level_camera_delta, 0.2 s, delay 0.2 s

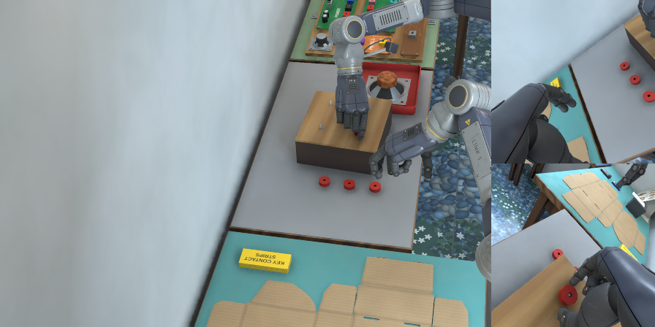R 156 1190 1396, 0 100 0, 0 0 -100, 21, tips 14 22 124, 15 72 126, 6 44 74, -10 40 66, -22 39 59. L 219 1097 1137, 0 100 0, 99 0 -17, 84, tips 15 3 125, 24 -96 125, 7 -96 125, -10 -40 66, -21 -39 59. Base. Camera 1288, -7 67 74, 100 10 0

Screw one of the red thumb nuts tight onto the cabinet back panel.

R500499499500441500490t500507501i500492500m500500500r500500499l500500500 L500500499500500500501t500500500i500500500m500500500r500500500l500500500 B500500500
